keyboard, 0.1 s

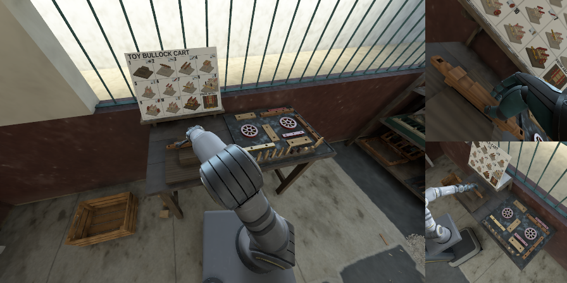R -105 560 490, -6 99 15, -21 -16 96, 19, tips 12 20 104, 18 52 105, 3 52 105. Base. Camera 1448, 0 76 65, 100 0 0

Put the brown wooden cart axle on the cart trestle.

> a1 w2 k2 l1 x15
